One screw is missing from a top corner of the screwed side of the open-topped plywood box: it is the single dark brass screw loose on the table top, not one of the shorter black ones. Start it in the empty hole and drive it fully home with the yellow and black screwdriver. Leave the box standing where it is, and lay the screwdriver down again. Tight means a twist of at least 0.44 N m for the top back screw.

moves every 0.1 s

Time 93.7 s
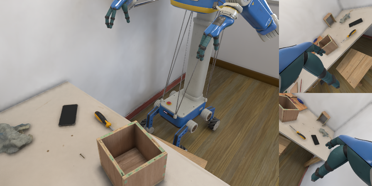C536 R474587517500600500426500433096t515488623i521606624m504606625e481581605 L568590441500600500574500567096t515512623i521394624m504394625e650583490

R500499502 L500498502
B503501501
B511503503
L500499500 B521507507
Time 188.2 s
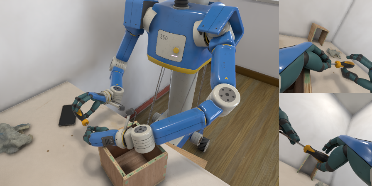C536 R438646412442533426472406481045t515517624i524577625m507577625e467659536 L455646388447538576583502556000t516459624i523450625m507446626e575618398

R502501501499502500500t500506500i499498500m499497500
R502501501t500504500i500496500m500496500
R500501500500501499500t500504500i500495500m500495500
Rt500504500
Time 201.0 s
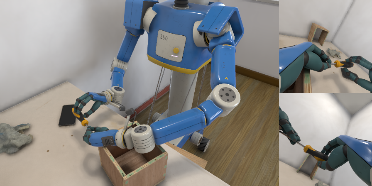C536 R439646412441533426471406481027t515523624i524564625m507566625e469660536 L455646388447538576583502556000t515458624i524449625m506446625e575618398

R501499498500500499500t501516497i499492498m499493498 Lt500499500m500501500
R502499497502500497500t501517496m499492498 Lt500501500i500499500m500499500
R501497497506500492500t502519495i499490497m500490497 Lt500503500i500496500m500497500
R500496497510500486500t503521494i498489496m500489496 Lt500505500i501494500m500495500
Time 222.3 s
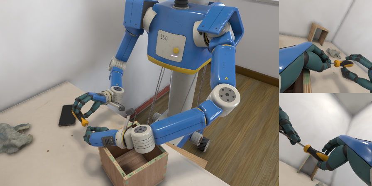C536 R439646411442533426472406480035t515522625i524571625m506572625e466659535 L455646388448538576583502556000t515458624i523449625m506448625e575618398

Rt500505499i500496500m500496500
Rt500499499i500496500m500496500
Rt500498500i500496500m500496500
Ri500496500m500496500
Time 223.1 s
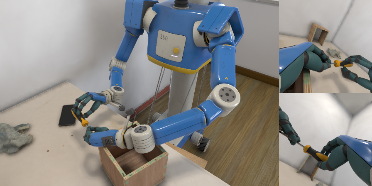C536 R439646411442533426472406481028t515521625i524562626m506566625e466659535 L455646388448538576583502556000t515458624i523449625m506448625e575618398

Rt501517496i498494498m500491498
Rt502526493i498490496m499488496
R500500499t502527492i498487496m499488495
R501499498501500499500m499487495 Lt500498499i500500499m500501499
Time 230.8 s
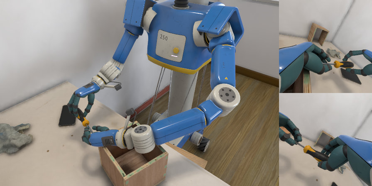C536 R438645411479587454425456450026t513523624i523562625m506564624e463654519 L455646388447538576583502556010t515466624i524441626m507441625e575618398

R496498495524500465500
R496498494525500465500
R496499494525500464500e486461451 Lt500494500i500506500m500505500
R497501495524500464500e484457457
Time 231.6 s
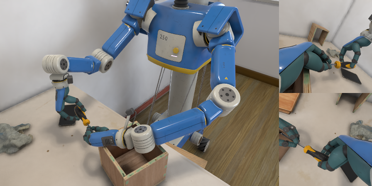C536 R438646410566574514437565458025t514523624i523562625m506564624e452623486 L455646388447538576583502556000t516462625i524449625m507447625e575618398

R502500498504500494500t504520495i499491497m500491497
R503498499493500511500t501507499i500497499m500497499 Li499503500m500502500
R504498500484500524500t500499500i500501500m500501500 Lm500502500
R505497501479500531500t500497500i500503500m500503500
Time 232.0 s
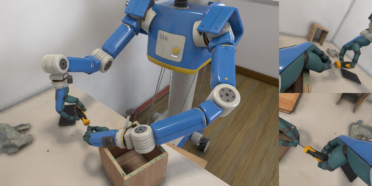C536 R438645410559580509431556454028t513522624i524564625m506565625e452627489 L455646388448538576583502556000t515461624i523450626m506448625e575618398

R505498502477500534500t500495500i500504500m500504500
R505499503475500535500t501492500i500513500m500511500 Li500502499
R505500504475499534500t501496500i500511500m501512500 Lt501493498
R505500504476499534500t501499500i500507500m501507500
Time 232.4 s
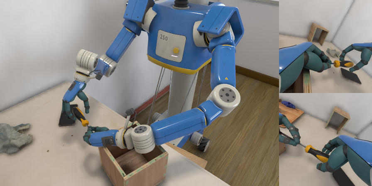C536 R439645410515596478417499443045t514515624i524575625m506576625e455643506 L455646388448538576583502556000t516458624i523451625m506447625e575618398

R504502504476500534500m501501500
R504503505476500534500e511524547
R504503505477500532500e513520543
R503504504479500529500e515517535
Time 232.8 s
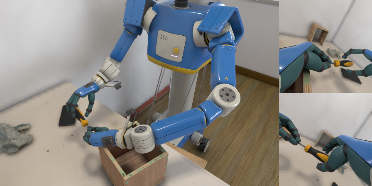C536 R439645411471580447431445453046t515516624i524577625m507577625e459653525 L455646388448538576583502556000t515458624i524450625m506447625e575618398

R502505503482500526500e517515527
R501505502484500523500e516511519
R501505501485500521500e515509513
R501505501486500520500e511506508
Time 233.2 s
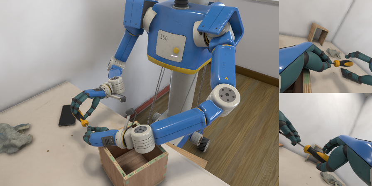C536 R439646412449551431455416470046t515516624i524577625m507577625e466658534 L455646388448538576583502556000t515458624i524450625m506447625e575618398

R500504500487500518500e504502503
R500503500492500512500
hold
R500499500
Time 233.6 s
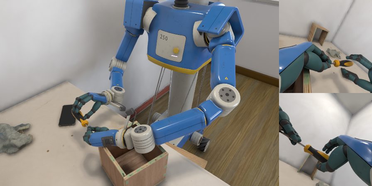C536 R439646411441533426471406481046t515516624i524577625m507577625e467659535 L455646388447538576583502556000t515458624i524450625m506447625e575618398

R500499499500500500500
hold
R499499499t501505500i500496500m500496500
R498499499500499500500
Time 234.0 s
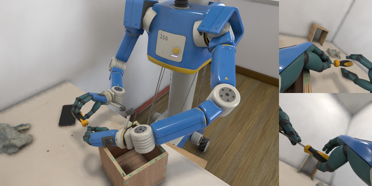C536 R439646411441533426471406481044t515517624i524576625m507576625e466659535 L455646388448538576583502556000t515458624i524450625m506447625e575618398

R497499498500498501500t500505500i500495500m500496500
Rt500504500i500495500m500496500
Rt500504500i500495500m500496500
R500500500t500504500i500495500m500496500
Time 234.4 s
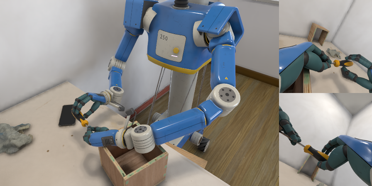C536 R438646411443532425472406481032t515523624i524569625m507571625e465658535 L455646388447538576583502556000t515458624i524450625m506447625e575618398

Rt500504500i500495500m500496500
Rt500505500i500495500m500496500
Rt500500499i501500500m500496500
Rt500506498i500498499m500498499
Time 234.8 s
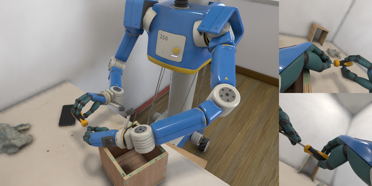C536 R438646411442532425472406481027t515524625i524566626m507567625e465658535 L455646388447538576583502556000t515458624i524450625m506447625e575618398

Rt501517496i499493498m499495498
Rt502526492i498488496m499491496
R500499499500500499500t502526492i498488496m499489496 Lt501496499i499501499m500502499
R501499498501500499500i498487496m500488495 Lt500501500i500497500m500499500
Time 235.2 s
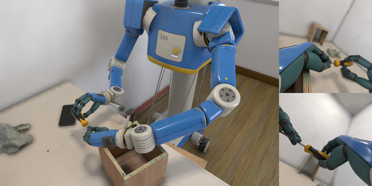C536 R438646411443533425472406481024t515527624i524565625m506567625e465658535 L455646388447538576583502556000t515458624i524450625m506447625e575618398

R502498497504500495500 Lt500506500i500493500m500496500
R501497498508501489500 Lt500508501i500492501m500495500
R501495498511501484500m499489496 Li500493500m500495500
R501495498514501481500e497498490 Li500496500
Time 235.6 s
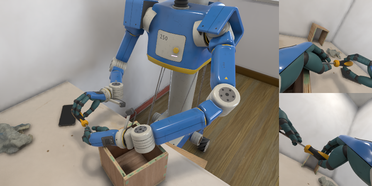C536 R439646411447547430459413472024t514526624i524564625m507566625e468659534 L455646388447538576583502556008t515464624i524442626m506441625e575618398

R500494497515501479500e489493484 Lt500501500i500499500
R500495497517501477500t505526491e486490478 Lm501500500
R499495497519501474500e486487471 Lm500501500
R498495496521500470500e486484463
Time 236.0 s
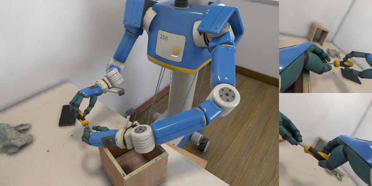C536 R439645410466576444435438456024t514526624i524564625m506566624e463656526 L455646388447538576583502556010t515465624i524441626m507440625e575618398

R497496495523500467500e486479455
R497497495525500465500
R497497495525500465500
R496498494525500464500
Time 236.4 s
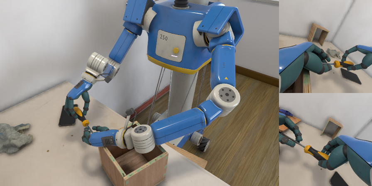C536 R438645410507596473418491444023t514526624i524564625m506566624e458646507 L455646388447538576583502556009t515465624i524441626m506441625e575618398

R496500494525501464500 Lt500495500i500505500m500505500
R497501495525501464500e485455460
R497502495524500465500e484452465 Lt500495500i500506500m500505500
R497502496522501467500e488451466 Lt500495500i500506500m500505500
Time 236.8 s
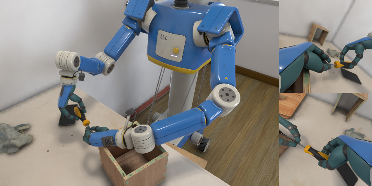C536 R438646410553585505427549451023t514526624i524564625m506566624e453630491 L455646388447538576583502556001t515461625i524445626m506446625e575618398

R499502497517501475500 Lt500497499i500502499m500501499
R501500498509500487500 Lt501493497i499502498m500502498
R502498499498500502500t503514496i499494498m500495498 Lt501494497
R503497499488500518500t499500500i500499500m500499500 Lt500492497i499502499m500503499
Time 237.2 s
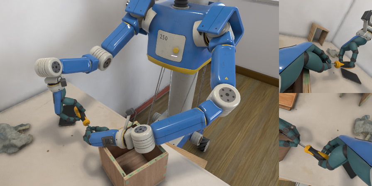C536 R438645410569571516439568460024t514526624i523564625m506566624e452621485 L455646388447538576583502556000t516460624i523448624m506447624e575618398

R504497500481500529500t500498500i500502500m500502500 Lt500492498
R506497502477500533500t500496500i500504500m500504500
R506498503476500534500t501490500i500511500m500511500 Li500502500m500503499
R505499504476499534500t501491500i500512500m500511500
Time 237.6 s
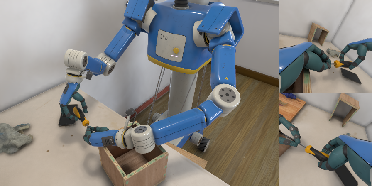C536 R439645410531594490419521445035t514521624i524570625m506572625e454638499 L455646388448538576583502556000t516459624i523449625m506447625e575618398

R504500504476499534500t501495500i500508500m500505500
R505502505476499534500i500502500
R504502505476500533500t501501500
R503503505477500533500e512522545
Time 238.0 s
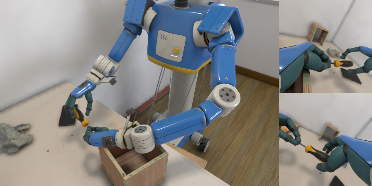C536 R439645410486589458424463447046t515516624i524577625m506577625e457650518 L455646388448538576583502556000t516458624i524450625m506447625e575618398

R503504504478500531500e513518539
R502505503480500528500e515516532
R501505502482500525500e517514523
R500505501484500522500e516510516
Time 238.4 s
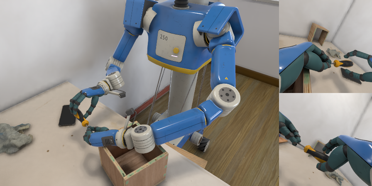C536 R439645411455562435447423464045t515517624i524577625m506577625e463657532 L455646388448538576583502556000t516458624i524450625m506447625e575618398

R501505501486500520500e512507511
R501505501487500519500e506503506
R500503500489500516500e501501502
hold
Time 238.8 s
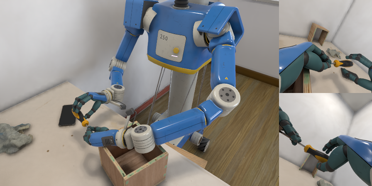C536 R439646411442535426470407480045t515517624i524577625m506577625e466659535 L455646388448538576583502556000t516458624i524450625m506447625e575618398

hold
R500499500500500500500
R500500500
Rt500504500i500496500m500496500
R499500499
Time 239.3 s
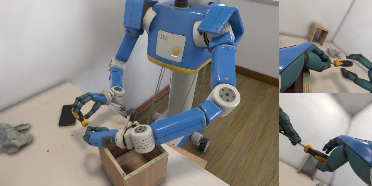C536 R439646411442533426472406481043t515518624i524576625m506576625e466659535 L455646388448538576583502556000t515458624i524450625m506447625e575618398

R498500499500499500500t500505500i500496500m500496500
Rt500504500i500496500m500496500
Rt500504500i500496500m500496500
Rt500504500i500496500m500496500
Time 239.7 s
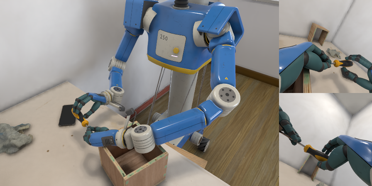C536 R439646411442532425472406481033t515523624i524570625m506571625e466658535 L455646388447538576583502556000t515458624i524450625m506447625e575618398

Rt500504500i500496500m500496500
Rt500499500i500496501m500496501
Ri500496500m500501500
Rt500502500i500500499m500500499
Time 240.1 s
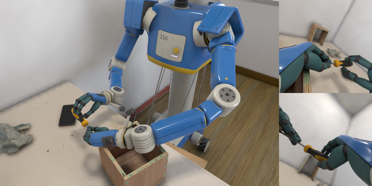C536 R439646411442532425472406481029t515523625i524566626m506568626e466658535 L455646388447538576583502556000t515458624i524450625m506447626e575618398

Rt501514497i500497499m500495498
Rt502523494i499493498m500490497
Rt502527491i498488497m500488496
R501499498501500499500m499487495 Lt500498499i500499500m500501499
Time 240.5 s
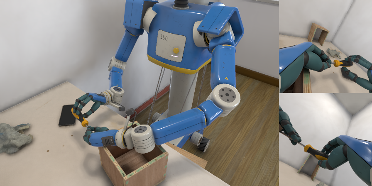C536 R439646411442533425472406481025t516527624i524566625m507568625e466658535 L455646388447538576583502556000t515458624i524449625m506447626e575618398

R501499497502500497500i498487496 Lt500504500i500495500m500497499
R501498497506500492500 Lt500507501i501492501m500495500
R501496498510501486500i499487496 Lt500508501i501492501m500495500
R501495498513501483500e501499492 Lt500505500i500495500m500496500
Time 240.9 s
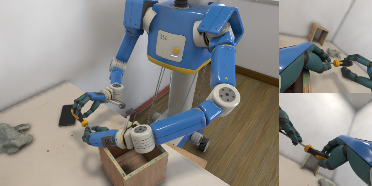C536 R439646410446544429462411474025t514527624i523566625m506567625e468659534 L455646388447538576583502556006t515463624i524442626m506442625e575618398

R500495498514501480500e493495487 Lt500502500
R500495497516500478500 Li499500500m500499500
R499495497518500475500 Lm500501500
R499494496520501472500 Lm500501500
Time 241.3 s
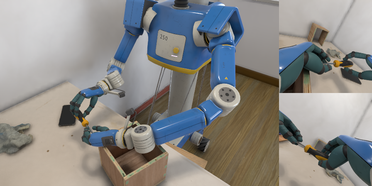C536 R439646410462572442438434458025t514526624i524565625m506567625e464657527 L455646388447538576583502556010t515466624i524441626m506440625e575618398

R498495496522501469500e485481458
R497496495524500466500e485475452
R496497495525500465500e487471450
R496498495525500464500t505526492i498489497
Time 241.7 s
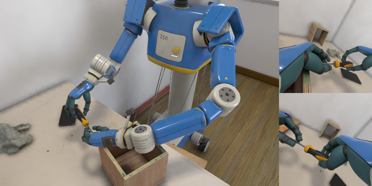C536 R438646410501595470418483445025t514526624i524565625m506567625e459648510 L455646388447538576583502556010t515466624i523441626m506441625e575618398

R496499495524500464500 Lt500495500i500505500m500505500
R497500495524500464500e485458457
R497501495524500465500e483453462 Lt500495500i500506500m500505500
R496501495523501466500e487452464 Lt500495500i500506500m500501500
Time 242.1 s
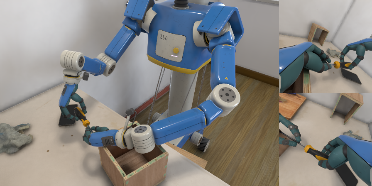C536 R438646410548588502425542449025t514526624i523565625m506567625e453632493 L455646388447538576583502556001t515461625i524446626m506445626e575618398

R497502496521501470500 Lt500498499i500502499m500501499
R500501497513501481500 Lt500494497i499502498m500503498
R501499498504501494500t504520494i500491498m500490497
R502498499493500510500t501507498i500497499m500497499 Lt500492498i500502499m500504499
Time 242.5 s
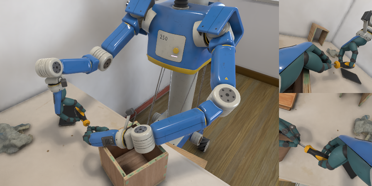C536 R438646410570569516440570461025t514526624i523566625m506567625e452620484 L455646388447538576583502556000t516461624i523450625m507446625e575618398

R503497500484500523500t500499500i500501500m500501500
R505497501479500531500t500497500i499503500m500503500
R506497502477499534500t500495500i499505500m500505500 Lm499504498
R506498503476499535500t501489500i500511500m500510500
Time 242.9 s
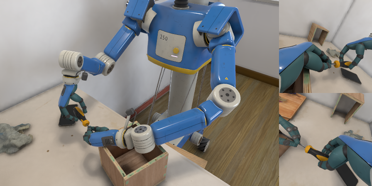C536 R439646409538592495421530447032t514523624i522569625m506571625e453635496 L455646388448538576583502556000t516459624i523450625m507446625e575618398

R505499504475499534500t501493500i501508500
R504500505476500533500m501503500
R504502505476500534500t501500500
R504503505476500534500
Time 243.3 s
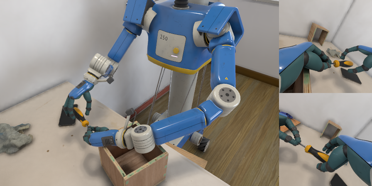C536 R439645410491592462421470446046t515516624i523577625m506578625e457649515 L455646388448538576583502556000t516458624i524450625m506446625e575618398

R503503505477499532500
R503504504479499530500e515517537
R502505503481500527500e515513528
R501505501483500524500
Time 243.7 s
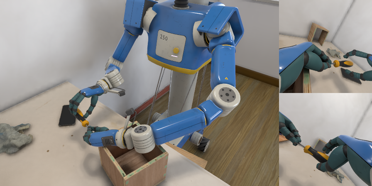C536 R439645411458566437444427461046t515516624i523577625m507577625e463657531 L455646388448538576583502556000t516458624i524450625m506446625e575618398

R500505501485500521500
R500505500486500519500
R500504500487500518500e502501504
R501502500492499512500e497498501
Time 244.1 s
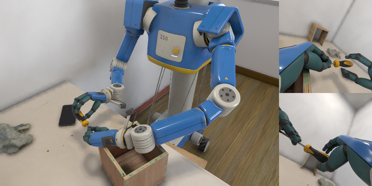C536 R439646411443537427467408478046t515516624i523577625m507577625e467659535 L455646388448538576583502556000t516458624i524450625m506446625e575618398

hold
hold
R499500500
hold
Rt500505500i500496500m500496500
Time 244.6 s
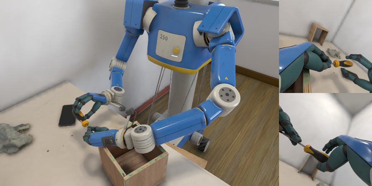C536 R439646411442533425472406481046t515516624i523577625m507577625e467659535 L455646388448538576583502556000t516458624i524450625m506446625e575618398

R498500499499501500500
Rt500505500i500495500m500496500
Rt500504500i500496500m500496500
Rt500504500i500496500m500496500
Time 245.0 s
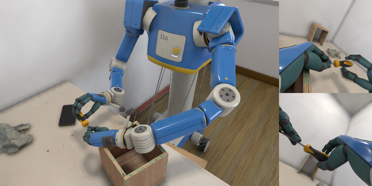C536 R439646411442532425471406482035t515522625i523572625m507572625e467659534 L455646388448538576583502556000t516458624i524450625m506446625e575618398

Rt500504500i500496500m500496500
Rt500505500i500496500m500496500
Rt500500499i500496500m500496500
Ri500496500m500501500
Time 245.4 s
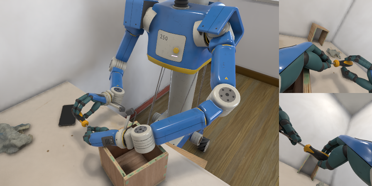C536 R439646411442532425471406482029t515524625i523567625m507568625e467659534 L455646388447538576583502556000t515458624i524449625m506446625e575618398

Rt500508498i500499499m500498499
Rt501519496i499495498m500494498
Rt502527492i499490497m499489496
R500500499t503526492i499488497m499487496 Li499501499m500503499
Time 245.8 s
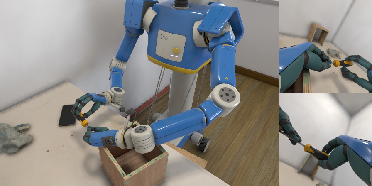C536 R439647411442532425471406482026t515527624i524567625m507569625e467659534 L455646388448538576583502556000t515458624i524449625m506447625e575618398

R501499498501500499500m499487495 Lt500501500i500497500m500500499
R501498497504500495500 Lt500506500i501491501m500496500
R501496497508500489500 Lt500508501i501492501m500495500
R501495498512500484500e504501494 Lt500507500i500494500m501495500
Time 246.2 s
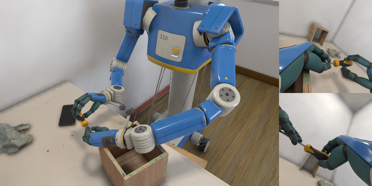C536 R438646410444540428465409477025t515527624i524566625m506568625e468659534 L455646388447538576583502556005t515462624i524443626m506443625e575618398

R501494498514500481500e497498490 Lt500503500m501497500
R500494497515501479500e491494484 Lm500499500
R499495497517501477500e488491478 Li500501500
R499495496519501474500e486488470 Li500501500
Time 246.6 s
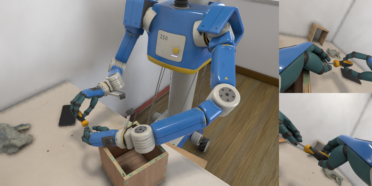C536 R439646410459568440441429461025t514526624i524565625m506567624e466658528 L455646388447538576583502556010t515465624i524441626m506440625e575618398

R498495496521500470500e485484461
R497495495523500467500e486479454
R496496495524500465500e488474450
R496497495525500464500
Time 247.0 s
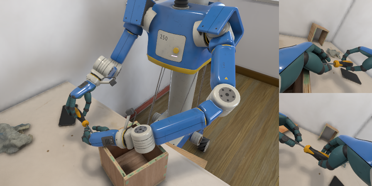C536 R438645410495594465419475446024t514526624i524565625m506567624e460650512 L455646388447538576583502556010t515465624i524441626m506440625e575618398

R497499495525500464500
R497500495524500464500e486460455 Lt500496500i500505500m500505500
R497501494524500464500e482454461
R496501495524501465500e481450465 Lt500496500i500506500m500505500
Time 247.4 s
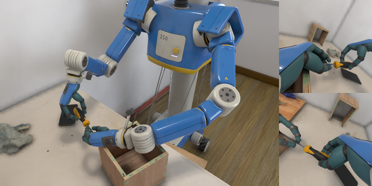C536 R438646410543590498422535448024t514527624i524565625m506567624e455635494 L455646388447538576583502556004t515463624i524445626m506444625e575618398

R497502495523501467500t505526491m500490497 Lt500496500i500505500m500505500
R499501496517501475500 Lt500496500m500505500
Lt500497499i499502499m500501499
R502499499498500503500t503513497i499495499m500495499 Lt501494497i499502498m500501498
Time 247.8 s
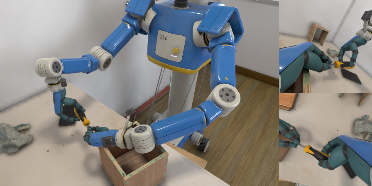C536 R438646410571569517440570461024t514527624i524565625m506567624e451620484 L455646388447538576583502556000t515461625i524449626m506448626e575618398

R503498500488500518500t500499500i500499500m500499500
R504497500481500528500t500498500i500502500m500502500 Lt500492498i499503499m500504499
R505497501477499533500t500496500i500504500m500504500
R505498503476499534500t500490500i500510500m500510500
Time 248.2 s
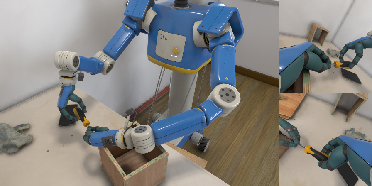C536 R438645409543590498422536448030t514524624i524567625m506570625e453633494 L455646388447538576583502556000t516459624i523451624m507447626e575618398

R505500504476499534500t501491500m500509500
R505500504476500534500t501495500m500504500
R505501504476500535500i500502500
R504502505476500534500e508525548
